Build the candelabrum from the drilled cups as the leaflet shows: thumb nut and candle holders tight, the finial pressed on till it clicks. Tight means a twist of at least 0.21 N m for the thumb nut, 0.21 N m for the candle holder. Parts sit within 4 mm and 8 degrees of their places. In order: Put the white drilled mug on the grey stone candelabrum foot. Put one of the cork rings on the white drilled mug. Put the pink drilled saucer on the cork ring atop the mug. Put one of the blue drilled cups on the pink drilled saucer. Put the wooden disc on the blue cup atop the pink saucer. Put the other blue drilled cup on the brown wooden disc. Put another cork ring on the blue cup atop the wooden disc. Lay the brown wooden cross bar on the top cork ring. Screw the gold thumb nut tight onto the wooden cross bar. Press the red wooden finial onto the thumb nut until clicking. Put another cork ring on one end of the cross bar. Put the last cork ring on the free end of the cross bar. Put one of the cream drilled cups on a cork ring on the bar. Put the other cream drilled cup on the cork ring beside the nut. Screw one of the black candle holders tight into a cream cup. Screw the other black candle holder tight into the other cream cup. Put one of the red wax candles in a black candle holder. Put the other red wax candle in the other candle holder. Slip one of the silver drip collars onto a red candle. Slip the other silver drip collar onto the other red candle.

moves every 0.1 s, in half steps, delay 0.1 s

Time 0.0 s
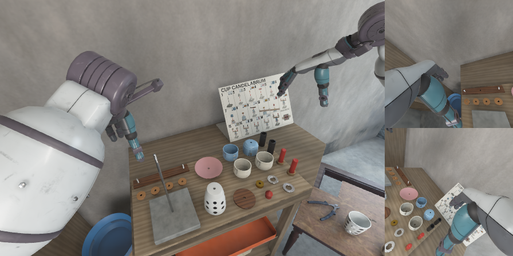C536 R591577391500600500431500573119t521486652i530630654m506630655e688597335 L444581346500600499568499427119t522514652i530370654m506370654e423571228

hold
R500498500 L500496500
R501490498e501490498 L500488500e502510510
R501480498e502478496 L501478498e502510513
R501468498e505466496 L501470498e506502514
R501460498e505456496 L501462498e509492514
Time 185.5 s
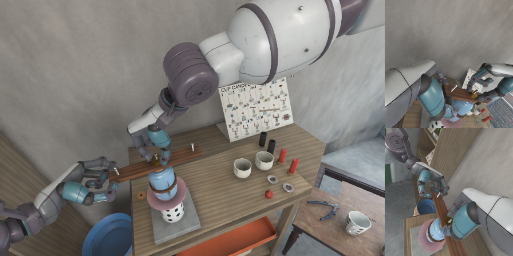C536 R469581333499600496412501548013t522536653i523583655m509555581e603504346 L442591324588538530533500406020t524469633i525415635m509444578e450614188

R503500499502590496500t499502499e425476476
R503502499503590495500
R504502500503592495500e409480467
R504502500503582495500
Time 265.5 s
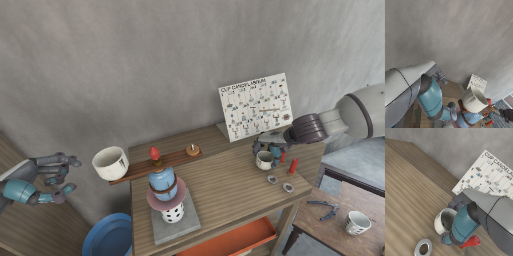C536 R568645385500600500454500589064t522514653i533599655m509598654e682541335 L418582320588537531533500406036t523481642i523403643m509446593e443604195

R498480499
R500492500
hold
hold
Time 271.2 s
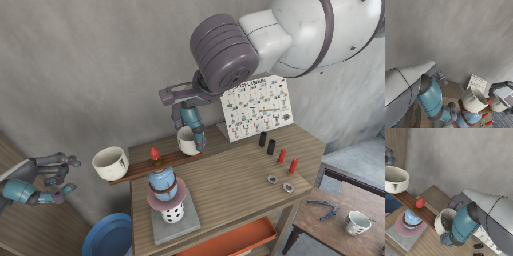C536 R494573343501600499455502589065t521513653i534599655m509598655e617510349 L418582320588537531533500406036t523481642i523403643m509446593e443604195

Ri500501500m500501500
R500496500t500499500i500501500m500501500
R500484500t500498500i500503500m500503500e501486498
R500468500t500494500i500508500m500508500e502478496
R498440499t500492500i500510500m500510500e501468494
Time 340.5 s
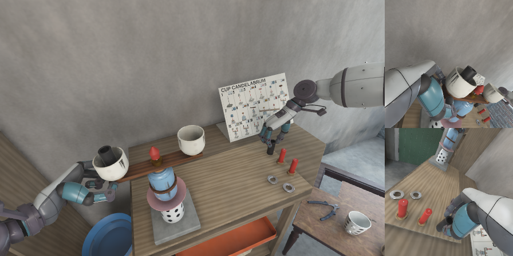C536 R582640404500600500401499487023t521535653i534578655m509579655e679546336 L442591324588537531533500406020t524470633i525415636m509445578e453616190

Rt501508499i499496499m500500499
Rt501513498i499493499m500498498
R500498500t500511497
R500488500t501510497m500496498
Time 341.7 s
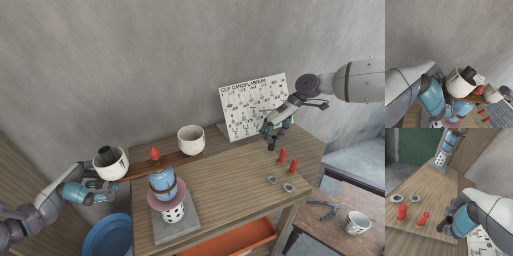C536 R582634404500600500401499487020t521537653i534577655m509578654e680544335 L442591324588537531533500406020t524470633i525415636m509445578e453616190

R490488493500494500500t502513497
R479474484500488500500
R460452472500478500500e483482511
R444436461500470500500e474478515
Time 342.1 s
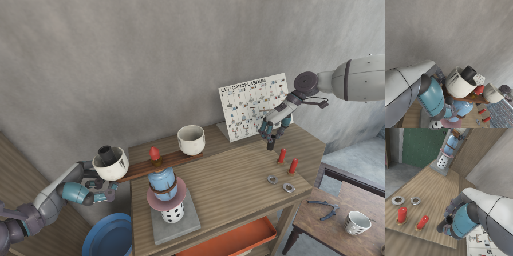C536 R578629401499600500402499479020t521537653i535577655m509578654e679542336 L442591324588537531533500406019t524470633i525415636m509445578e453616190

R431424454500464500500t503514496i498491497m499494498e465478520
R431424452498464499500e459482521
R431422452498464499500e454480523
R431422452498462499500e449478523
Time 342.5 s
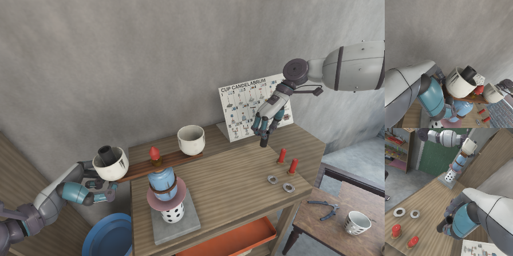C536 R566615393499600500409499459020t521537653i534577655m509578654e674539339 L442591324588537531533500406020t524470633i525415636m509445578e453616190

R431422452498462499500e445478523
R429422451498462499500e440478523
R429422451498464499500e436476523
R431422452498464499500e432474521
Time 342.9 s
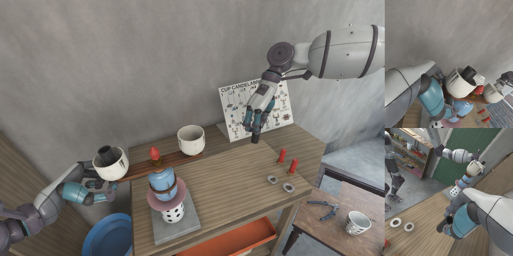C536 R550597382499600500425499434020t521537653i534577655m508578654e660533345 L442591324588537531533500406020t524470633i525415636m509445578e453616190

R431424452498462499500e428474521
R431422452500462500500e424472519
R431424452498462499500e421472517
R431420452498464499500e418468513
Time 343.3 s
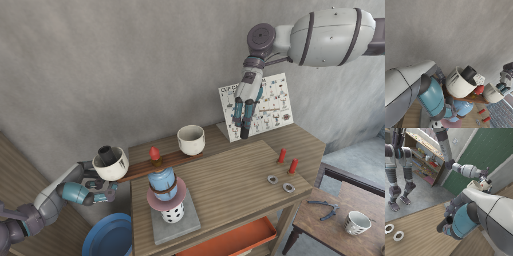C536 R536581372499600500445499416020t521537653i534577655m508578654e646528349 L442591324588537531533500406020t524470633i525415636m509445578e453616190

R431424452498464499500e413468510
R431422452500464500500e412466508
R431422452500464500500e408464503
R431426452501464498500e402466500
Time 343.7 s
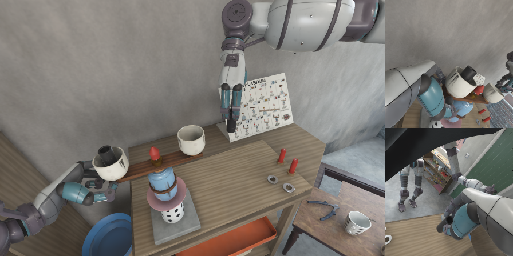C536 R524567364499600499465499406020t521537653i534577655m508578654e633522350 L442591324588537531533500406019t524470633i525415636m509445578e453616190

R431422452500462500500e401462495
R431424452500462500500e398462491
R431422452500464500500e397460486
R431422452501464498500e396460479
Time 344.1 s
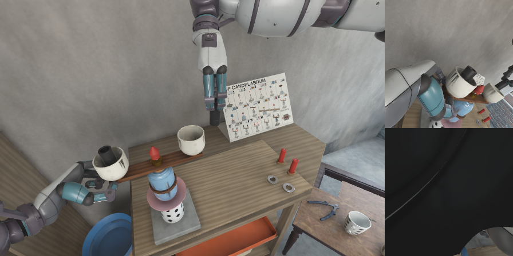C536 R510552354499600499492499400020t521537653i534577655m508578654e613515349 L442591324588537531533500406020t524470633i525415636m509445578e453616190

R433426451501464498500e394460473
R434436454501464498500i498491497m500496498e399464469
R449486464500470500500e425488478
R468540476500478500500e456516490
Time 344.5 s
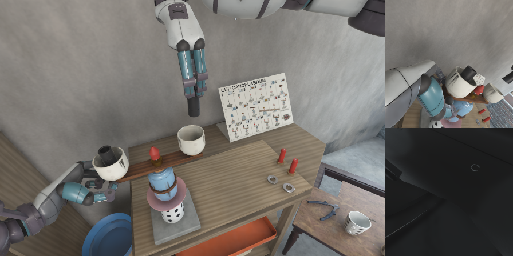C536 R495538344499600499519499402020t521537653i534577655m508578654e589507344 L442591323588537531533500406020t525470633i525415636m509445578e453616190

R489562492e483528502
R497546501500496500500
R502528501
hold
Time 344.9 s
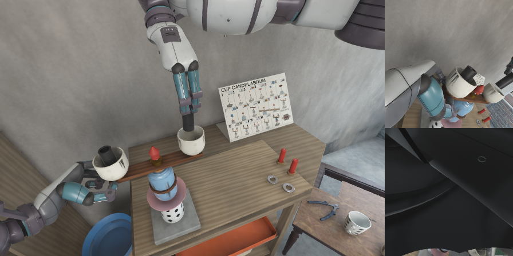C536 R493548343500600498524499403020t521537653i534577655m509578654e587511344 L442591324588537531533500406019t525470633i525415635m509445578e453616190

hold
hold
R498514499499500497500
R496530498498500495500
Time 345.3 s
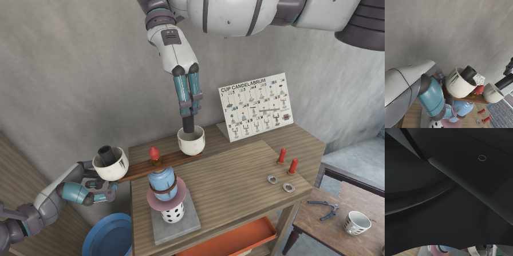C536 R493548342500600499524499403020t521537653i534577655m509578654e587512344 L442591324588537531533500406019t524470633i525415636m509445578e453616190

R497546496
R498550499499500497500e498520504
R500542500
R500532500
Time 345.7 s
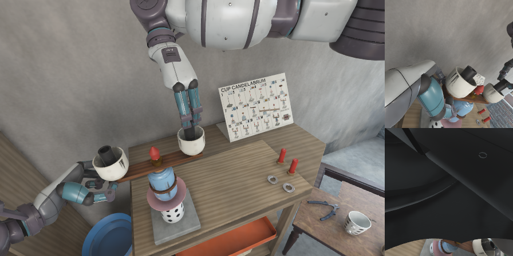C536 R493557342503600498524497403020t521537653i534577655m509578654e586516344 L442591324588537531533500406020t524470633i525415636m509445578e453616190

R501520498
R500514500
R500506500
hold
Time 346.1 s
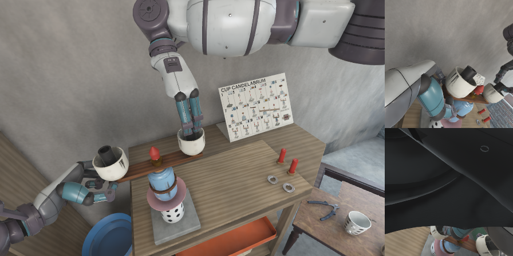C536 R493562342503600498524497403020t521537653i534577655m509578654e586519345 L442591324588537531533500406019t524470633i525415636m509445578e453616190

Lt499491497i502512496
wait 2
R500504500
R500506500
R500510500498500499500
R498508499t502514497i498490497m500496500
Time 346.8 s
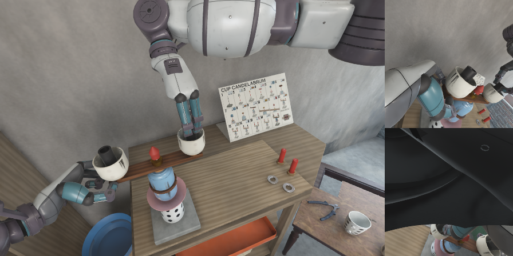C536 R493562342503600498524497403020t521537653i534577655m509578654e586519345 L442591324588537531533500406019t524470633i525415636m509445578e453616190

R498506499
hold
hold
R497504501501534498500e532498508
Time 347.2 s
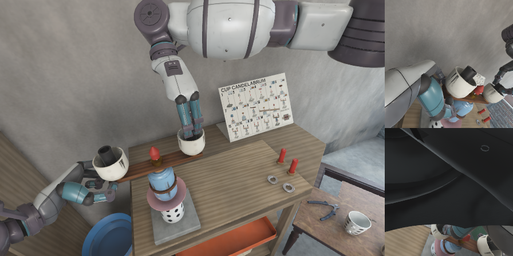C536 R493563342503600497524496403020t521537653i534577655m509578655e586520345 L442591324588537531533500406019t524470633i525415636m509445578e453616190

R497504501503570499500t501512497i499491497m500497498
R501502503503588499500t501511497m500498499e592496524
R501504503503590499500t501510497
R499502502502590501500i498492498e600486517
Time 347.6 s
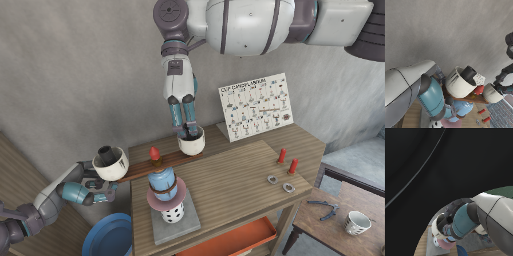C536 R493563342504600498479499402020t520537653i534576654m509578654e596519347 L442591323587537531533500406019t524470633i525415636m509445578e453616190

R499502502502592501500t502510498i498493498m500498499
R500502500502590501500t502510498e599472505
R500502500502590501500
R499502502504588502500e582454494
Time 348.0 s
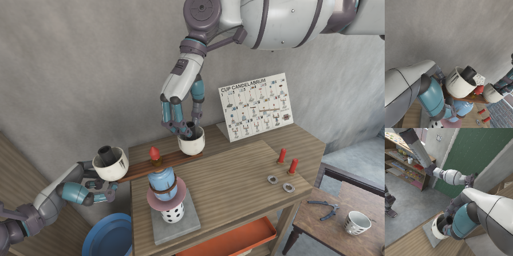C536 R493563342505600497421502439021t520536653i534576654m509578654e619513349 L442591323588537531533500406019t524470633i525415636m509445578e453616190

R499502502504586502500
R500502500504582502500e553434485
R500504500504578502500
R502502501504574502500e521424477
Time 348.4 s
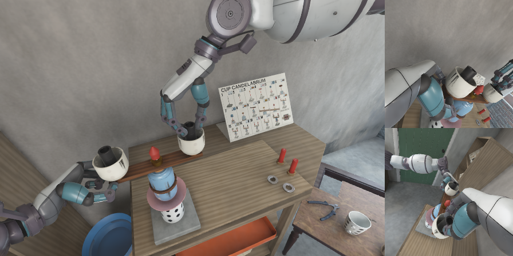C536 R493563342504600497401504487021t520536653i534576654m509578654e627504348 L442591323588537531533500406019t524470633i525415636m509445578e453616190

R501502503503572499500
R502502501503570499500t504510498
R500504500504572500500i499494498e479456484
R500502500505574498500e469472490
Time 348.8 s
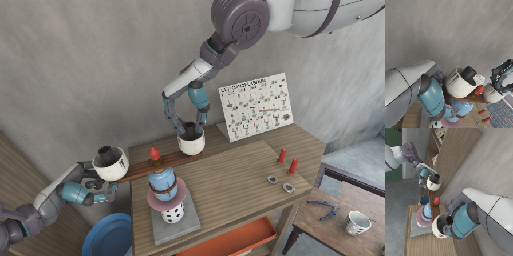C536 R493563342503600496407504537021t520536653i534576654m509578654e629490343 L442591323588537531533500406020t524470633i525415636m509445578e453616190

R499502502504578497500t503510498
R499504502505582496500e437458482
R500502500505586496500
R500502500505590496500e409454472
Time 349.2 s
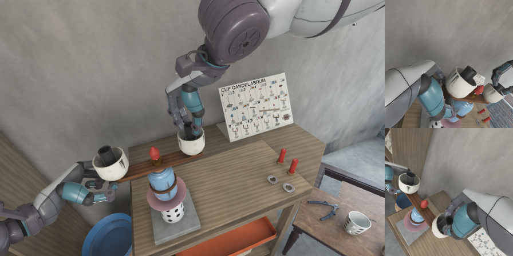C536 R493564342502600496441504580021t521536653i534576654m509578654e621483341 L442591323588537531533500406020t524470633i525415636m509445578e453616190

R499504502505568496500
R499502502505534496500
hold
hold
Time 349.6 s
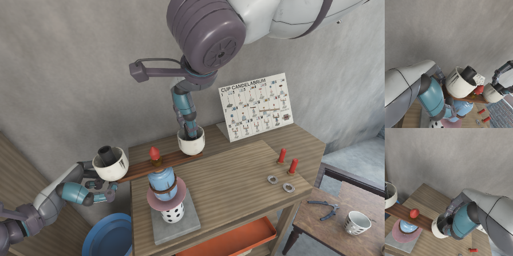C536 R493564342502600497476503597021t520536653i534576654m509578654e608477337 L442591323588537531533500406020t524470633i525415636m509445578e453616190

Rt503509498
Rt501504499i499497499m500499500
R499500502t499500500i500501500m500501500
R499500502499498497500t500499500
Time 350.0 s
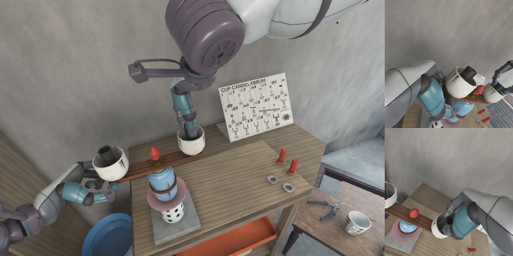C536 R493564342502600498475503597021t520535653i534576654m509578654e608477337 L442591323588537531533500406020t524470633i525415636m509445578e453616190

R499500502498492499500i500501500m500501500
R499500502497458501500t501500500i500501500m500501500
R500500500496422503500t501499500i500502500m500502500e576532523
R502500501496406503500t501495500i500506500m500506500e586532521
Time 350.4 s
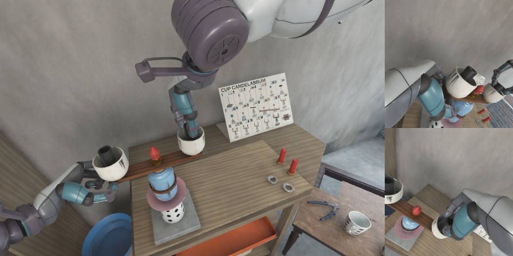C536 R492564342504600497450504587025t521533654i534578654m509580654e615480339 L442591323588537531533500406020t524470634i525415636m509445578e453616190

R502500501496408503500i500506500e575532517
R499498502495414504500t500497499 L499502502500502500500
R497500501495420504500t501500499i500503500 L500502500
R499500502495426504500t501501500e534558521
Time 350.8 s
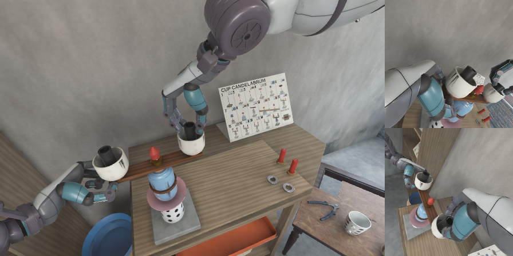C536 R493563342504600498413505548035t521529653i534584654m509585654e625485342 L442591324588537530533500406020t524470633i525415636m509445578e453616190

R499500502495428504500 Lt501491497
R499498502495428504500t500501500
R500502500495428502500t500501500e493570521
R499502502495424502500
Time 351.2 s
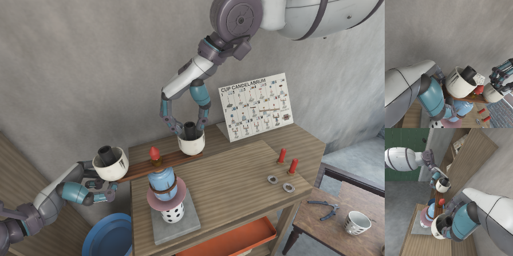C536 R493563342503600498400503493034t521531653i534585654m509585654e629501347 L442591323588537530533500406020t524470633i525415636m509445578e453616190

R498500499495420502500e462566516
R497500501495416502500
R498498499495408502500
R498504499496398500500e403550503
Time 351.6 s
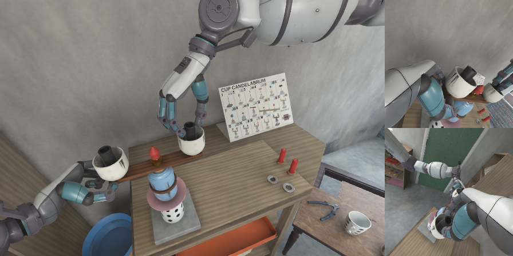C536 R493563342503600498416501446034t521531653i534585654m509585654e623510349 L442591324588537530533500406020t524470633i525415636m509445578e453616190

R498502499496392500500
R496500498496390500500e376520486
R496502495496390500500e374502478
R496498495496394498500e382488471 L500500500
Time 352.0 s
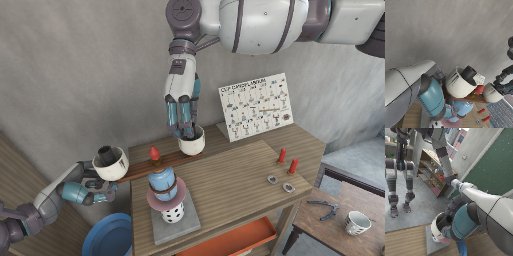C536 R493563342502600497475498403034t521531653i534585654m509585654e604519349 L442591324588537530533500405020t524470633i525415636m509445578e453616190

R497498496499428497500
R498498499499468497500
hold
R502500501
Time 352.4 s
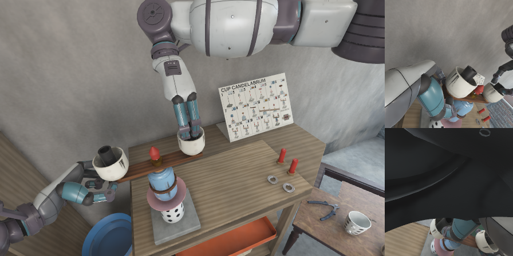C536 R492563342502600497517496401034t521531653i534585654m509585654e588518345 L442591324588537530533500405020t524470634i525415636m509445578e452616190

hold
R498500499501500498500
R501500498t500503500i500498500m500497500
R504502500t500505500i500497500m500495500
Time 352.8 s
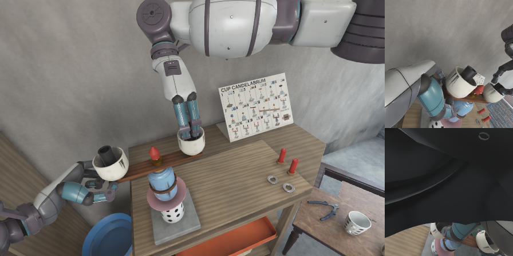C536 R492563342503600497517496401034t521531653i534585654m509585654e587518345 L442591324588537530533500405020t524470634i525415636m509445578e452616190

R506502501500502500500i500497500
Rt500504500i500497500m500495500
Rt500504500i500497500m500495500
R500500500500502500500t500499500i500497501m501500500
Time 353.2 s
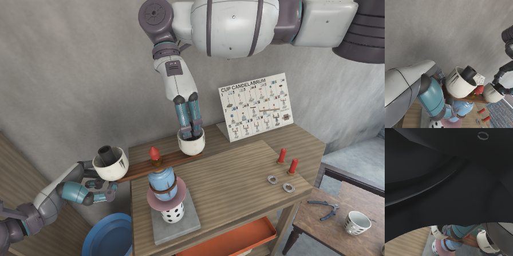C536 R493563342503600497516497401025t521535653i534582654m509580655e588518345 L442591324588537530533500405020t524470634i525415636m509445578e452616190

Ri500496501m500501500
Ri500496500
R500502500500516500500i500493500
R500502500503544499500t500504499i500497499m500498499e546494511
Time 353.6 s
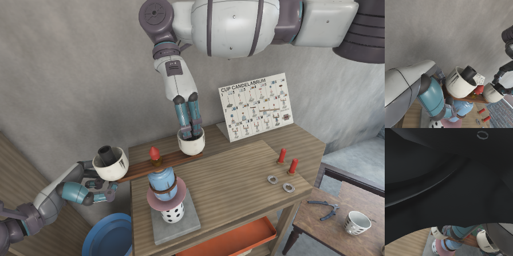C536 R493563342503600497512497401025t521534653i534577655m509580655e589518346 L442591323588537530533500405020t524470634i525415636m509445578e452616190

R501500503503570499500t501508499i499497499m500496499
R501498503503584499500t501510498i499497498m500495498e590488518
R502500501502588501500i499495498
R500498500502588501500t501509498i499494498e601478511
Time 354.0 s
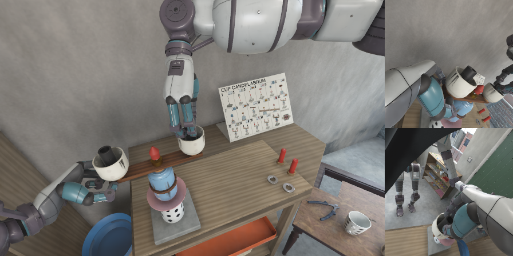C536 R493563342504600498466499406022t521536653i534578655m509579654e600517348 L442591324588537530533500406020t524470634i525416636m509445578e452616190

R500498500502588501500
R500498500502588501500e589462500
R502500501504586502500
R502498501504584502500e572442488
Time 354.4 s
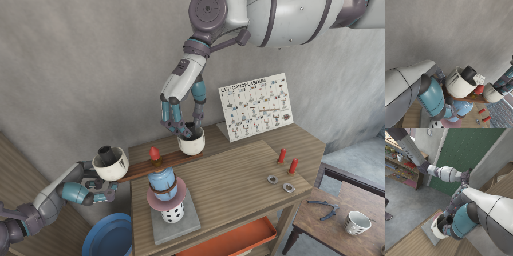C536 R493564342505600497414503449021t521536653i534577655m509579654e622509349 L442591323588537530533500406020t524470634i525416636m509445578e452616190

R500500500504582502500
R500500500504578502500e539422478
R502500501504574502500
R502500501504572500500
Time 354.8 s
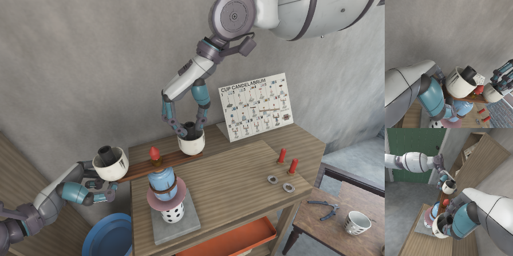C536 R493564342504600497400504495021t521536653i534577654m509579654e628498346 L442591323588537530533500406020t524470634i525416636m509445578e453616190

R501500503503570499500e493422471
R501500503503570499500
R502500501505572498500e471458482
R502500501505576498500
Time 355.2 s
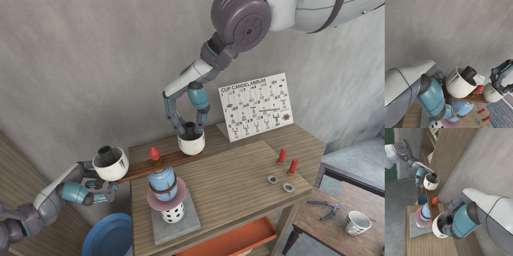C536 R493564342503600496410504543021t521536653i534577655m509579654e628483341 L442591323588537530533500406020t524470634i525416636m509445578e453616190

R501502503504580497500
R501500503505584496500
R499500502505588496500e414452470
R501500503505580496500
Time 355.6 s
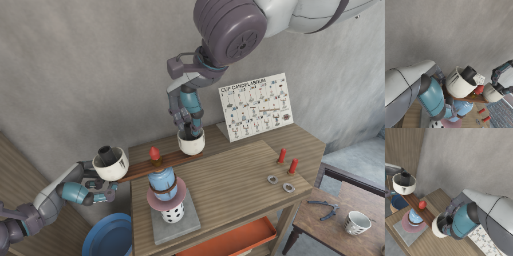C536 R493564342502600496455505589021t522536653i535577655m509579654e614475336 L442591323588537530533500405020t524470634i525416636m509445578e452616190

R502500501504550497500
hold
hold
Rm500497499
